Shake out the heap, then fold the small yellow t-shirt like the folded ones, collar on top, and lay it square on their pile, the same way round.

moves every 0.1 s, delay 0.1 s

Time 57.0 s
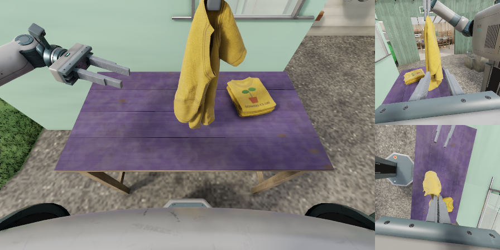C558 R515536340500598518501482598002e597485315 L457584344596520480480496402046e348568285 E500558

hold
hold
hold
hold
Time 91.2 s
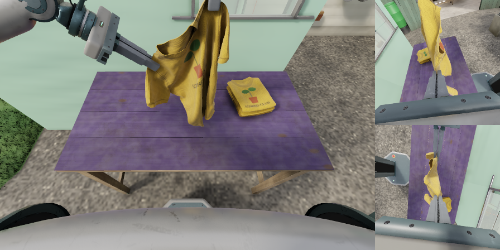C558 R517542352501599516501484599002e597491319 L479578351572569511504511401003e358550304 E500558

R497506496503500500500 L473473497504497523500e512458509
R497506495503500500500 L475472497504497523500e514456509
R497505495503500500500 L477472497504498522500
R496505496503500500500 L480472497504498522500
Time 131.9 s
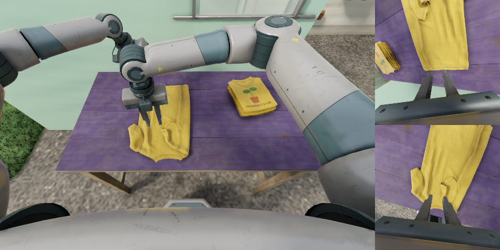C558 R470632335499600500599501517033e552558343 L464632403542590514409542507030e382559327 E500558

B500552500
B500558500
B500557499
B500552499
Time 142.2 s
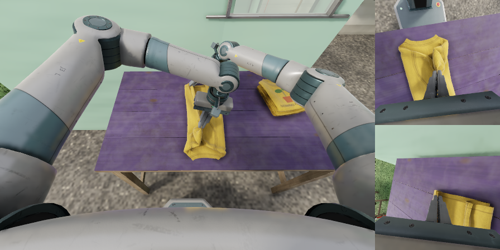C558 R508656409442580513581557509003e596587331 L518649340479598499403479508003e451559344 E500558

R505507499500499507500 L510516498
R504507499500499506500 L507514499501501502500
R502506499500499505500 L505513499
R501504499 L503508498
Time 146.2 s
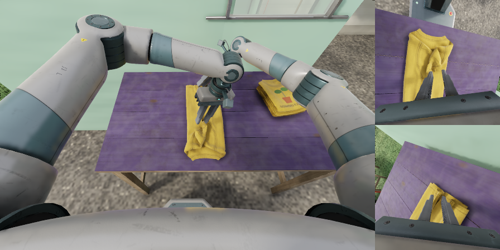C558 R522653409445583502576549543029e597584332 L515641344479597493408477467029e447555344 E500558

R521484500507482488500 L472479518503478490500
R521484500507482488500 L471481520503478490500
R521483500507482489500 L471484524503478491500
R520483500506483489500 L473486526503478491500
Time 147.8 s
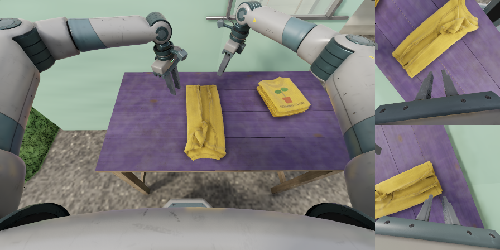C558 R544636411479598500549510587030e600564336 L489633378514599500450507413029e406556338 E500558

hold
hold
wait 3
L501499499
hold
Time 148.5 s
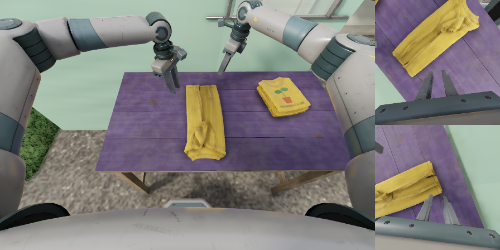C558 R544636411479598500549510587030e600564336 L489633379514599500450507413029e406556338 E500558

hold
hold
L502499494500504500500
L505499488501509501500
L509499482501513501500
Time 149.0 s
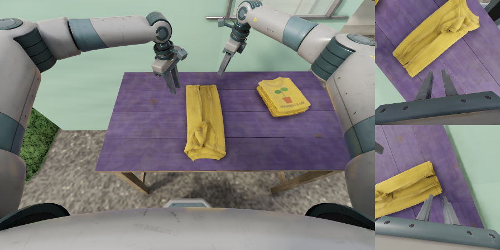C558 R544636411479598500549510587030e600564336 L490633378514599500449507415029e406556338 E500558

L511499479501514502500
L512499476501516502500e511498504
L514500473501517502500e511497504
L515501471501519502500
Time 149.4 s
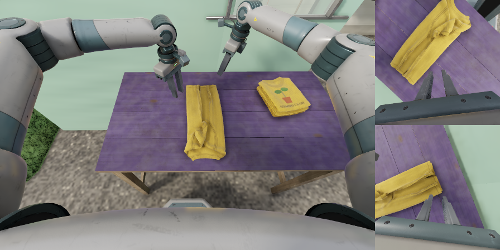C558 R544636411479598500549510587030e600564336 L493633371511599499434506425029e409555339 E500558

L517502469501519502500
L518502467502520502500
L519503465502521503500
L518505465501521503500
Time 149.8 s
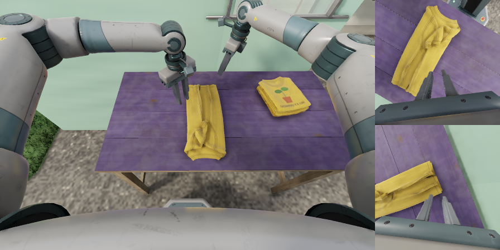C558 R544635411479598500549510587030e600564336 L499633362509600498420506440029e412554340 E500558

L518507466501521503500
L517509467501521502500
L517511468501521502500e523503505
L516512471501519502500e522505504
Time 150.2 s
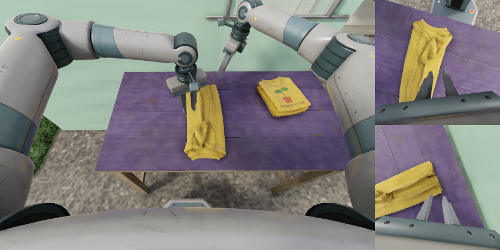C558 R544635411479598500549510587030e600564336 L505636349505600498406504465029e420556342 E500558

L515513474501518502500e522505504
L512514478501517502500
L510516481501516502500
L507515487501515502500
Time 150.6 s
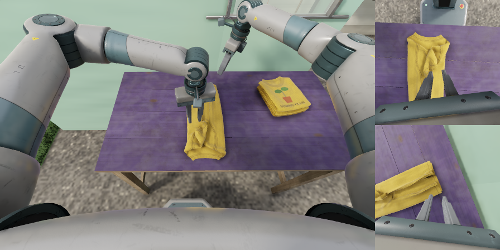C558 R544635411479598500549510587030e600563336 L510641341502600499401501486029e427557343 E500558

L506513490501513501500
L503508493
hold
L499500498500501500500
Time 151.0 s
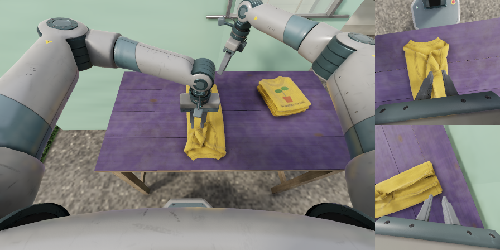C558 R544634411479598500549510587030e600563336 L512645338500600500400500500029e430559344 E500558

L499499499
hold
hold
L500502499
L499506499
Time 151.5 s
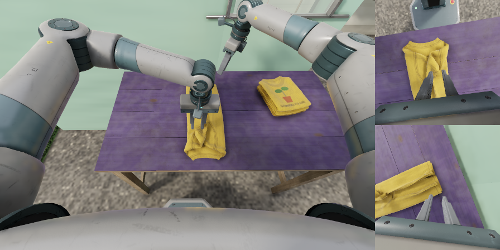C558 R544634411479598500549510587030e600563336 L513645338500600500400500500029e430559344 E500558

L499510499
L498513499
L499515499
L499517498
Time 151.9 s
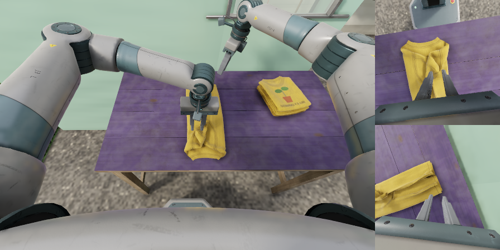C558 R544634411479598500549510587030e600563336 L512650338500600500400500500029e430562343 E500558

L499516498
L499515498
L499513499
L499510499500500500493
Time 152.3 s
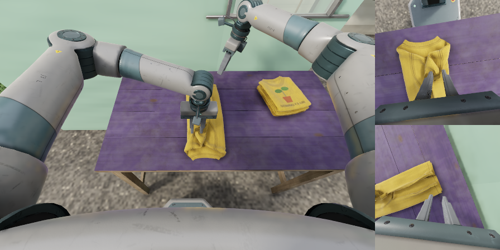C558 R544634411479598500549510587030e600563336 L512655337500600500400500500029e431566343 E500558

L499506499
L500502499501500500491
L501500499
L502499499500500500493
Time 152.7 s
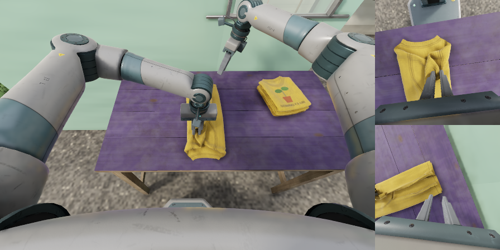C558 R544634411479598500549510587030e600563336 L512657337500600500400500500015e431567343 E500558

L502499500500500500500
L502499500500500500495
hold
L501499499
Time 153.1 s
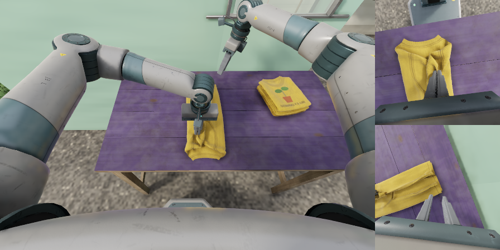C558 R544634411479598500549510587030e600563336 L513657337500600500400500500003e432567343 E500558

hold
hold
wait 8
L501496499500501501500
L503493499500501503500
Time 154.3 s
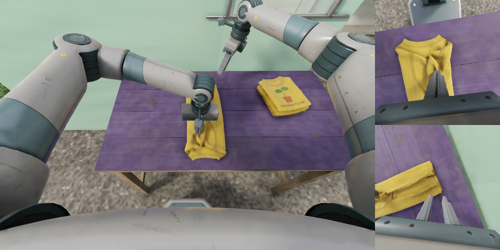C558 R544634411479598500549510587030e600563336 L514657337499600500400499500003e433567343 E500558

L506491499500502505500
L508490498499503507500
L511489498499504508500
L513490498499504509500
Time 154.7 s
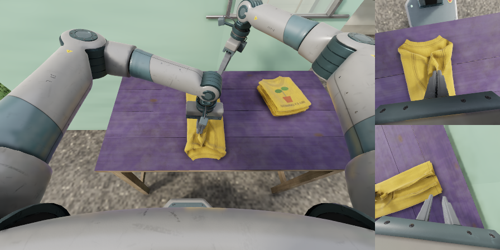C558 R544634411479598500549510587030e600563336 L516654337494600499400494503003e437565343 E500558

L516491498500504509500
L518494498500505510500
L520497498499505510500
L520501498499505511500
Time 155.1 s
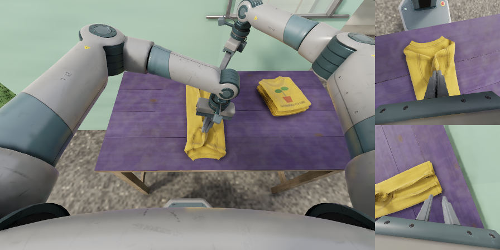C558 R544634411479598500549510587030e600563336 L521652337482598499402482508003e450562344 E500558

L518504498499505510500
L516507498500505510500
L513508498500504508500
L511509499500503508500
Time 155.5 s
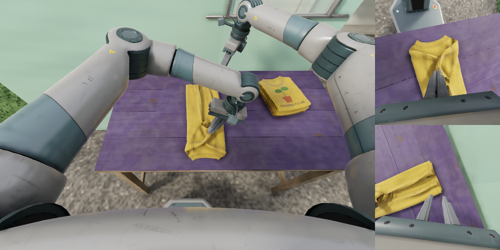C558 R544634411479598500549510587030e599563336 L528654337469595499406469515003e469563340 E500558

L507508499500503506500
L505508499500503505500
L502505498500502503500
L500502499
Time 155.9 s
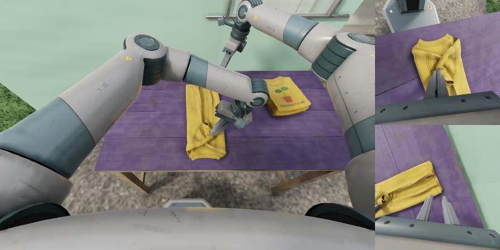C558 R544634411479598500549510587030e599563336 L531657337463593500409463518003e476566338 E500558

hold
hold
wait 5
L498499499500500500518
L498499499500500500520
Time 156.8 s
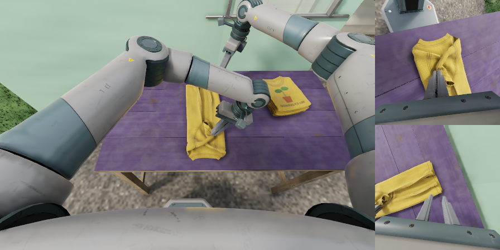C558 R544634411479598500549510587030e599563336 L531657337462593500409463518014e476566338 E500558

L499498499
L501497499e502496499
L503493499500501498500
L505489500500502495500
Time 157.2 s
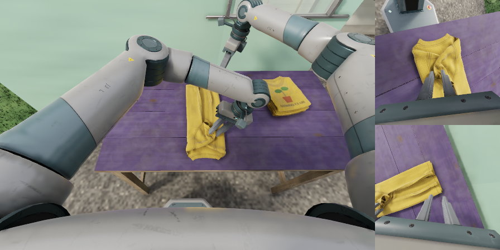C558 R544635411479598500549510587030e599564336 L531657337462593500409463518023e476566338 E500558

L506484500500503493500
L504480500499504491500
L499478500499504491500
L492477501499504490500
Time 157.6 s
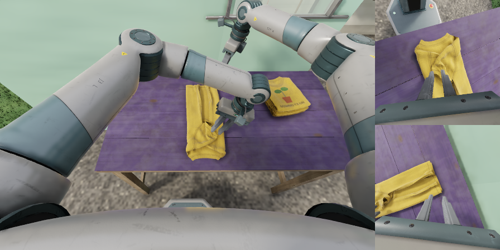C558 R544635411479598500549510587030e599564336 L533652337470595501407471522023e473563339 E500558

L486479501499504489500
L481482501499505489500
L478486501499505489500
L476491500499505490500
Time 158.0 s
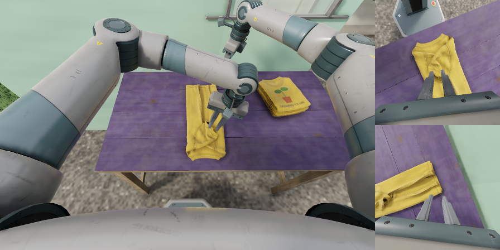C558 R544635411479598500549510587030e599564336 L527645338484599501405485528023e456558343 E500558

L477494500499504490500
L478497500499504491500
L481499500499504492500
L484500500499504493500
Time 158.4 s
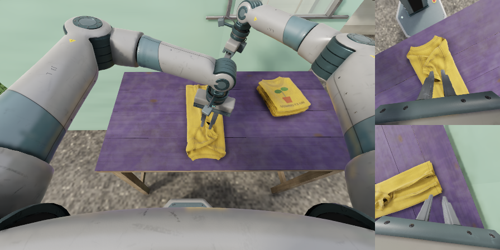C558 R544635411479598500549510587030e599564336 L521644338494600501405494532023e444558344 E500558

L490499499499502495500
L495499499
Le498499500
hold
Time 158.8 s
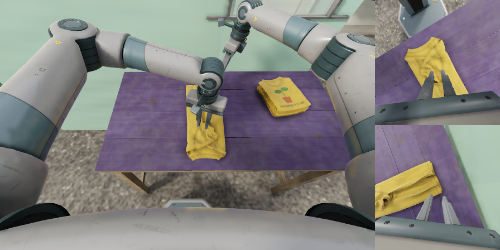C558 R544635411479598500549510587030e600564336 L518644338500600500406500535023e436559344 E500558

hold
L500504501
L501510502500500500497
L502517504
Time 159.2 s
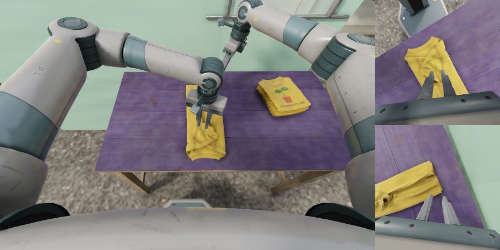C558 R544635411479598500549510587030e600564336 L518645339500600500406500534020e436559344 E500558

L504520505
L505522506
L505523506500500500497
L504520506
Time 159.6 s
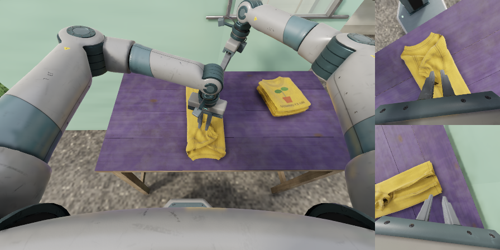C558 R544635411479598500549510587030e599564336 L520653341500600499406500534017e438564344 E500558

L503517505
L504512507
L505508511
L507505515
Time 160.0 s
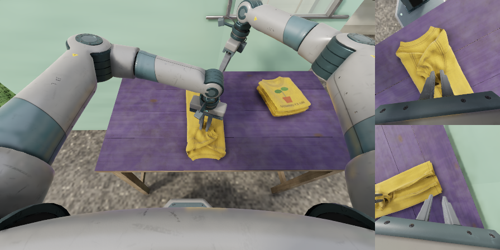C558 R544635411479598500549510587030e600564336 L521657343500600499406500534017e440567343 E500558

L507503518
L508502519
L507501520
L508500520
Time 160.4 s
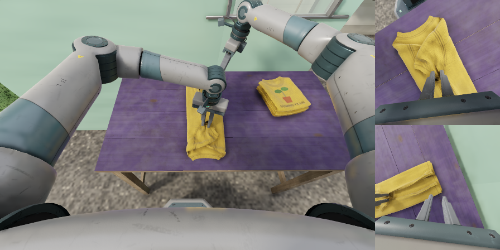C558 R544635411479598500549510587030e599564336 L524659350499600499406500534017e443569343 E500558

L508499521
L507497520e511497500
L505494519
L503487518
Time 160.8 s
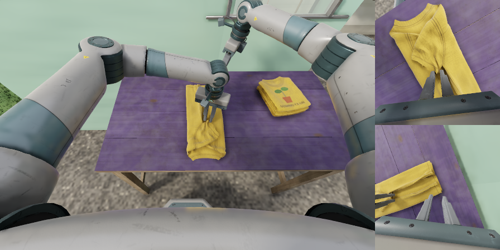C558 R544635411479598500549510587030e599564336 L527659357499600499406500534017e446569343 E500558

L500482517501499499503
L497480514501496499500
L494481511500491499500
L493482509499487499500
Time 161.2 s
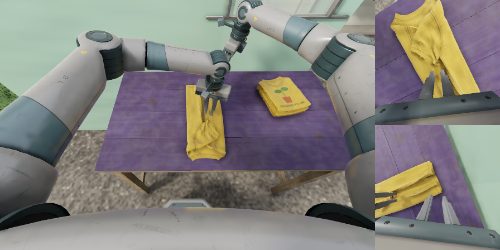C558 R544635411479598500549510587030e599564336 L527654363500600500405500532020e447565343 E500558

L491482510499485498505
L489482512499483498500
L487483515499481498503
L486483517499480498500
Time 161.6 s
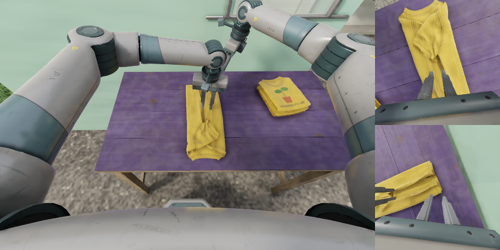C558 R544635411479598500549510587030e599564336 L524648367502600499401502514028e443563344 E500558

L484484518499479497503
L482486520498478497500e484495500
L481487521498477497500e485495500
L480488522498477498500
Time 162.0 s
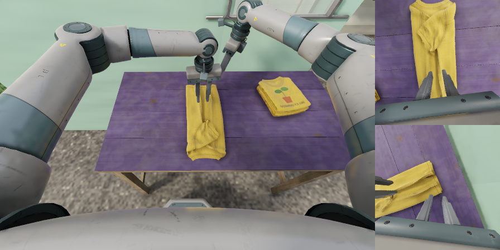C558 R544635411479598500549510587030e600564336 L518642375506600498401506485031e436560344 E500558

L481490522499477498500
L480491522499478498500
L481493522499478498500
L481494522499479497500
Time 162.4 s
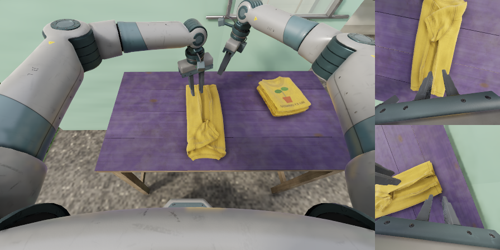C558 R544635411479598500549510587030e600564336 L512639382509600498409508459031e431559344 E500558

L482495520499480497500
L483495519499481498500
L484496517499483498500
L486497516499484499500e498498500
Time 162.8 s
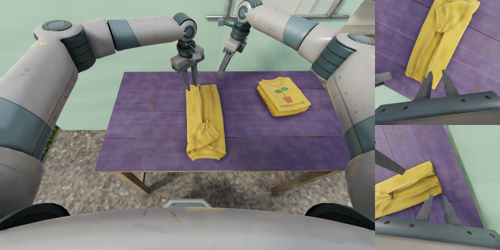C558 R544635411479598500549510587030e600564336 L506638390513599499421509439031e428559343 E500558

L488497513499487499500
L492497509500491499500
hold
hold
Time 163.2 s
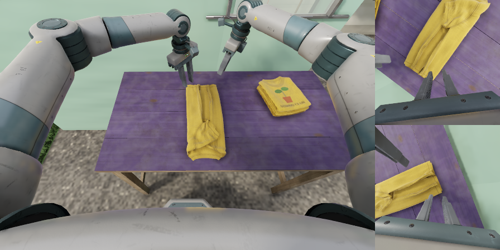C558 R544635411479598500549510587030e600564336 L503637394514599500430510430031e426558343 E500558

L499499499500500500500
hold
hold
R499501499501498500500 L500500501500496500500
R498503499501495500500 L500501504499492500500
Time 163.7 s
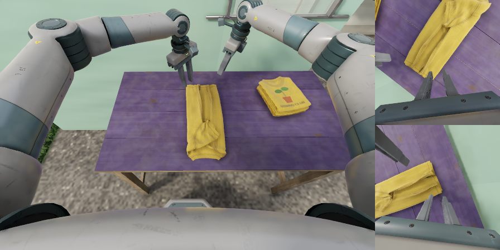C558 R544635411479598500549510587030e600564336 L503637394514599500430510430031e426558343 E500558

R496507499502492499500 L500502508498488500500
R495509499502490499500 L499503511498486500500
R495512499502489499500 L499505514498484499500
R495514499502489499500 L499507516498483499500
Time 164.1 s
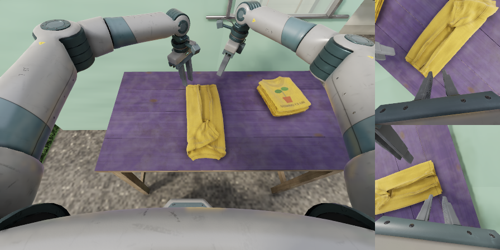C558 R543637411480598500541508591030e598565336 L503638397514599499440508420031e429560343 E500558

R494517499502488499500 L499509518498482499500
R493519499503487499500 L500512519497481500500
R494520500503487499500 L500515519497480500500
R495521499503487498500 L501519518498480500500
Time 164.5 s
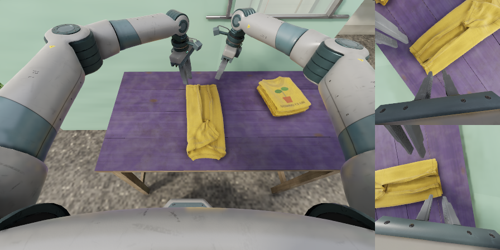C558 R541644411481598500527505596030e595568337 L503642404515599499459505409031e435563343 E500558

R495522499502488498500 L501521515498481500500
R495522499502488499500 L501523513498482500500
R495521499502489499500 L501523510498483500500
R497521499502489499500 L501524507498484500500
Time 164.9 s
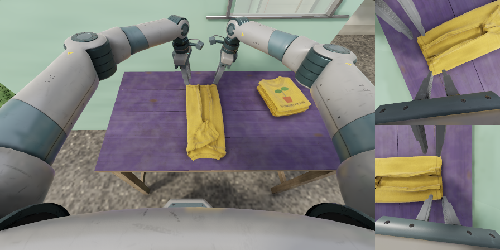C558 R540652412483598499512503599030e591572337 L504650409515599499481502402031e443568343 E500558

R496519499502491499500 L501522505499486500500
R497517499502492499500 L502521503499488500500
R497515499502495499500 L501518501500492500500
R498513498 L501515500
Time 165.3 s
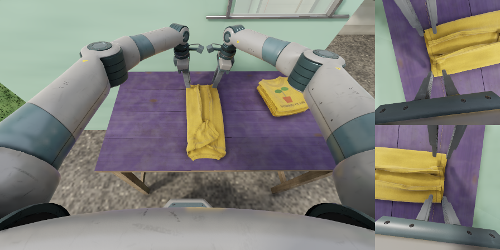C558 R539659412484599500502501600030e588576337 L504658412515599499497500400031e449573342 E500558

R498510498 L500512499
R498506499 L500509499
R499503499
hold
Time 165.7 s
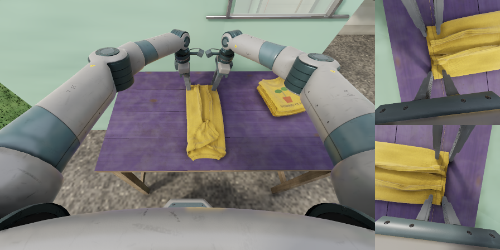C558 R538662412484599500500500600030e588577337 L505662412515599500499500400031e451575341 E500558

hold
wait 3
L500500497
hold
hold
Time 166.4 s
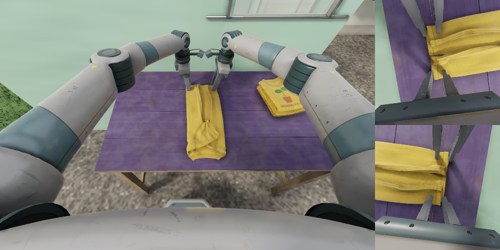C558 R538662412484599500500500600030e587577337 L505663412515599500499500400031e451576341 E500558

hold
R499501499
R499502498500500500490 L499501498500500499490
R499502497500500500490 L499501497500500499490e505500500
R500502496500500500493 L499501495500500500490
